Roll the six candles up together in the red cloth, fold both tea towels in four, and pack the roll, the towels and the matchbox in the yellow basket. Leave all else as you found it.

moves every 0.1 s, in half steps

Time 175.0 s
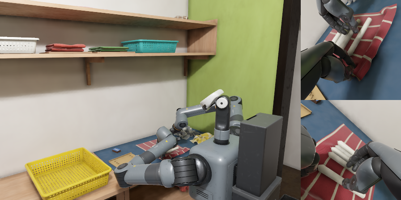C512 R530653601500600500435500576028t517524624i526569625m506569625r485569621e632578583 L520660573500600499515499401000t519442617i525435623m506458622r487447621e474635476

R507530492
R502524496
R500512500
hold
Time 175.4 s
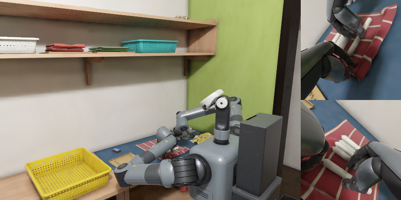C512 R532658599500600500436500577028t517524624i526569625m506569625r485569621e631579583 L520660573500600499515499401000t519442617i525435623m506458622r487447621e474635476

R500500500
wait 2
R500502500
R500504500
R500506500
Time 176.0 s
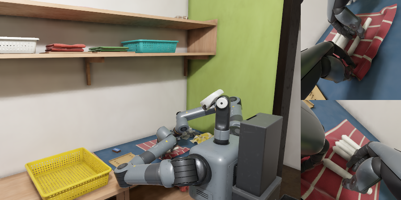C512 R532659599500600500436500577028t517524624i526569625m506569625r485569621e631579583 L520660573500600499515499401000t519442617i525435623m506458622r487447621e474635476

R500508500
R500508500
R500508500
R500508500
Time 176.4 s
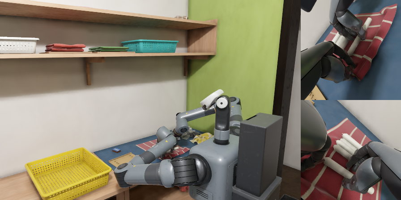C512 R532661600500600500436500577028t517524624i526569625m506569625r485569621e631579584 L520660573500600499515499401000t519442617i525435623m506458622r487447621e474635476

R500508500
R500506500
R500504500
hold
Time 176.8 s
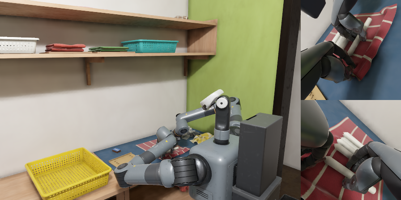C512 R532662600500600500436500577028t517524624i526569625m506569625r485569621e630579584 L520660573500600499515499401000t519442617i525435623m506458622r487447621e474635476

hold
hold
R498502499t500506500i500495500m500494500r500495500
hold
Ri499495500m500494500r500495500
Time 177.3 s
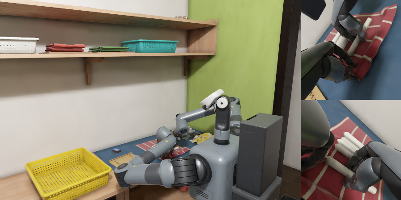C512 R531662599500600500436500577020t516528624i525565625m506564625r486565621e630579584 L520660573500600499515499401000t519442617i525435623m506458622r487447621e474635476

Rt501506500i499494500m500494500r500494500
Rt501506500m500494500r500495500
Rt501507500i499494500m500494500r501494500
Rt501502499i499494500m500500499r501494500
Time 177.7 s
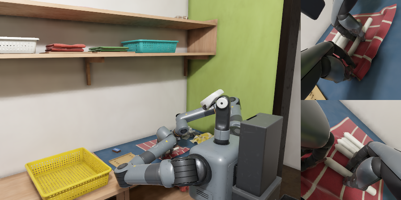C512 R531662599500600500436500577015t516528625i525559625m506559626r486559621e630579584 L520660573500600499515499401000t519442617i525435623m506458622r487447621e474635476

Rt501509498i500496499m500496499r501492500
Rt501514496i500494497m500495498r500498499
Rt501515497r500497499
Rr500497499
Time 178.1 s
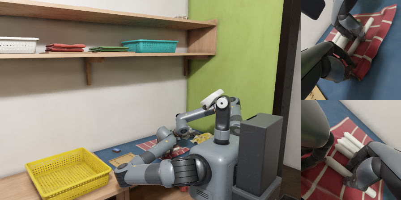C512 R531662599500600500436500577013t517528625i525558625m506558625r487556621e630579584 L520660573500600499515499401000t519442617i525435623m506458622r487447621e474635476

Rr500498499
Rr500498499
hold
hold
R499498502
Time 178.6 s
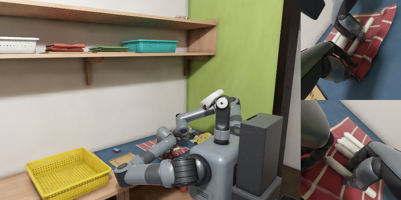C512 R531662599500600500436500577013t517528625i525559625m506558625r487556621e630579584 L520660573500600499515499401000t519442617i525435623m506458622r487447621e474635476

R499490502502500501500
R499482502
R496476503502500501500
R494474506504500502500
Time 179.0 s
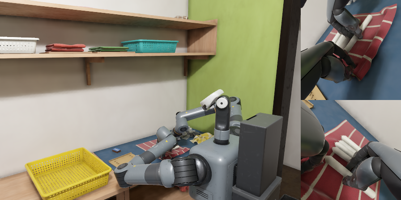C512 R531658600499600501436499577013t517529625i525559625m506558625r487556621e631579584 L520660573500600499515499401000t519442617i525435623m506458622r487447621e474635476

R490478510504500505500
R486484513506500506500
R485488515506500506500
R484494516504498505500
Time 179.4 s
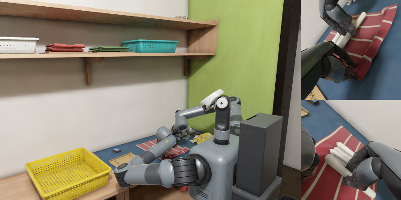C512 R528655603495600505436493576013t517529625i525559625m506558625r487556621e631578583 L520660573500600499515499401000t519442617i525435623m506458622r487447621e474635476

R485498519505498503500
R484500521505498503500
R482500520504498505500
R485500519506498506500
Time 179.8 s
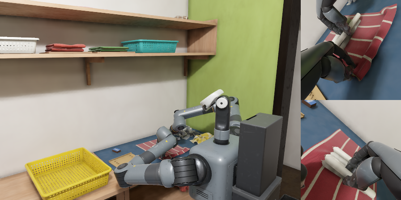C512 R524655608493599508435489575013t517529625i525559625m506558625r487556621e628579584 L520660573500600499515499401000t519442617i525435623m506458622r487447621e474635476

R486500517504498505500
R491504513504498502500
R493506508e490496501
R496504503e494494499
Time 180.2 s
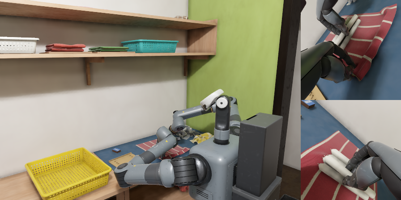C512 R522656611491599510434486574013t517529625i525559625m506558625r487556621e626579585 L520660573500600499515499401000t519442617i525435623m506458622r487447621e474635476

hold
hold
hold
R500502500500498500500
R500504500500494500500
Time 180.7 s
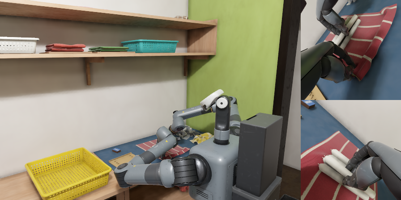C512 R522656611491599510433486573013t517529625i525559625m506558625r487556621e626579585 L520660573500600499515499401000t519442617i525435623m506458622r487447621e474635476

R500504500500494500500
R499502502499494502500
hold
hold
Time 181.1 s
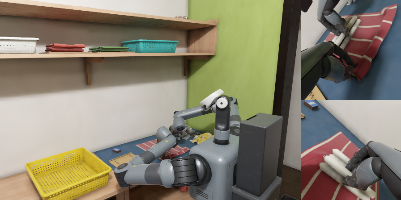C512 R522657611490599510431486571013t517529625i525559625m506558625r487556621e627579585 L520660573500600499515499401000t519442617i525435623m506458622r487447621e474635476

R499500497
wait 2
R500500500
hold
R500502500
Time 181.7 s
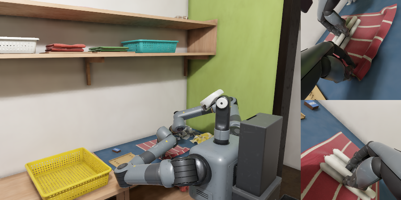C512 R521657611490599510431486571013t517529625i525559625m506558625r487556621e626579585 L520660573500600499515499401000t519442617i525435623m506458622r487447621e474635476

hold
R500502500
R500504500
hold
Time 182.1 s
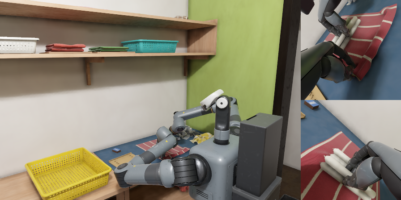C512 R521658611490599510431486571013t517529625i525559625m506558625r487556621e626580585 L520660573500600499515499401000t519442617i525435623m506458622r487447621e474635476

R500502500501500498500
R500502500
hold
hold
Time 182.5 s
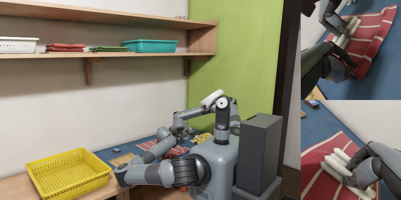C512 R521658611491599510430486570013t517529625i525559625m506558625r487556621e626580585 L520660573500600499515499401000t519442617i525435623m506458622r487447621e474635476

hold
hold
hold
hold
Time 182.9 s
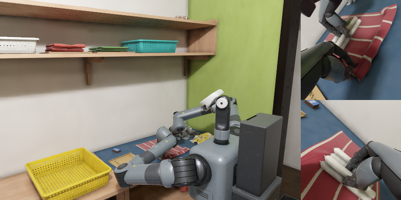C512 R521658611491599510430486571013t517529625i525559625m506558625r487556621e626580585 L520660573500600499515499401000t519442617i525435623m506458622r487447621e474635476

hold
hold
R499500502500498500500
hold
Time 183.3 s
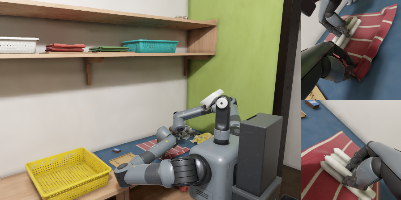C512 R521658611490599510430486570013t517529625i525559625m506558625r487556621e626580585 L520660573500600499515499401000t519442617i525435623m506458622r487447621e474635476

R499500502500498500500
R498500504
hold
hold
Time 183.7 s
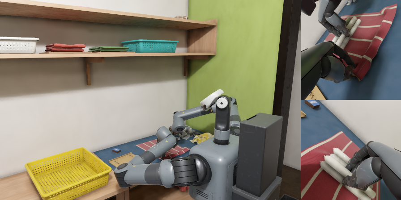C512 R521658611490599510429486569013t517529625i525559625m506558625r487556621e626580585 L520660573500600499515499401000t519442617i525435623m506458622r487447621e474635476

hold
R500500500503498504500
R500498500507498508500
R501498498510500510500
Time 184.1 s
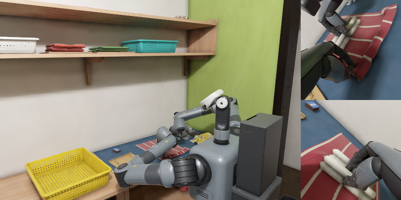C512 R521658612486598513429481568013t517529625i525559625m506558625r487556621e627580585 L520660573500600499515499401000t519442617i525435623m506458622r487447621e474635476

R502500496510500510500
R501500498510500510500
R501498498507500508500
R500498500504500505500
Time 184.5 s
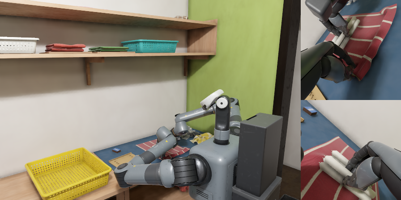C512 R521658611480596519431473567013t517529625i525559625m506558625r487556621e629581585 L520660573500600499515499401000t519442617i525435623m506458622r487447621e474635476

R500500500
hold
hold
Rt501500500i500502500m500502500r500502500
